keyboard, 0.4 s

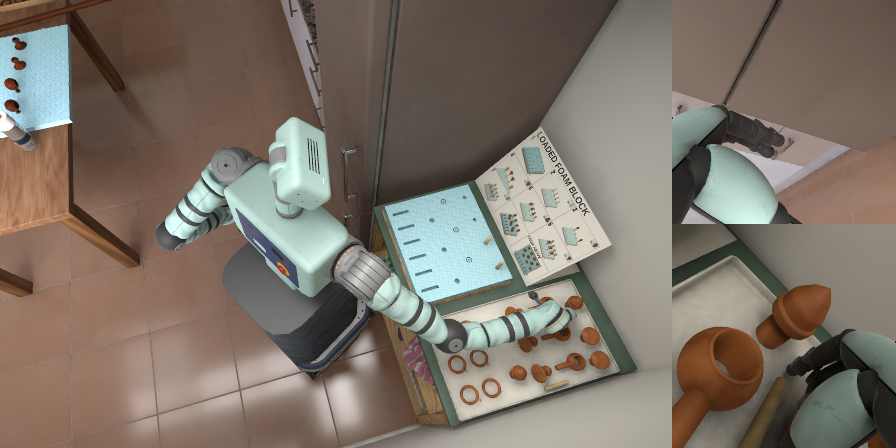R 641 1363 291, 0 100 0, 98 0 19, 59, tips 13 -10 103, 13 87 104, 5 37 62. L -375 1523 794, -8 94 33, -74 16 -65, 81, tips 13 10 103, 18 -89 104, 3 -90 105. Base. Camera 2216, -3 91 42, 100 3 0

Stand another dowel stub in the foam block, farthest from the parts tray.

R> f7
